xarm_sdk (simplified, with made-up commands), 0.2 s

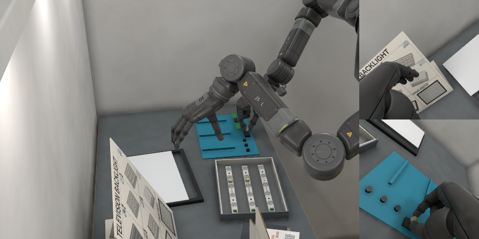R 341 -368 842, 6 0 -100, 100 0 6, 0, tips 15 36 124, 17 57 126, 7 45 63, -10 42 56, -22 42 51. L 553 63 1053, 0 0 -100, -100 0 0, 96, tips 15 12 123, 21 -106 124, 4 -106 125, -13 -107 122, -28 -104 102. Base. Camera 685 1439 1827, -5 -89 -46, -99 9 -5
right.set_servo_cartesian([341.0, -367.9, 842.0, 176.4, 0.0, 90.2])
right.set_gripper_position(0)
right.move_thumb(15.4, 36.3, 124.2)
right.move_index(17.3, 57.1, 125.7)
right.move_middle(6.7, 45.1, 62.8)
right.move_ring(-10.4, 42.5, 55.8)
right.move_little(-21.8, 41.6, 51.3)
left.set_servo_cartesian([553.4, 63.3, 1053.2, 179.9, 0.1, -90.0])
left.set_gripper_position(850)
left.move_thumb(15.1, 12.0, 123.1)
left.move_index(21.1, -105.6, 124.2)
left.move_middle(4.0, -106.2, 125.3)
left.move_ring(-12.5, -106.9, 121.5)
left.move_little(-28.1, -104.4, 102.2)
base.move(0.0, 0.0, 0.0)

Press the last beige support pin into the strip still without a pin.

right.set_servo_cartesian([341.2, -327.1, 855.1, 176.5, -0.1, 89.5])
right.set_gripper_position(1)
right.move_thumb(17.9, 54.0, 117.4)
right.move_index(19.0, 40.4, 119.1)
right.move_middle(6.7, 44.3, 63.3)
right.move_ring(-10.7, 42.8, 55.4)
right.move_little(-21.4, 41.6, 51.5)
left.set_servo_cartesian([552.9, 63.5, 1053.4, 179.9, 0.0, -90.0])
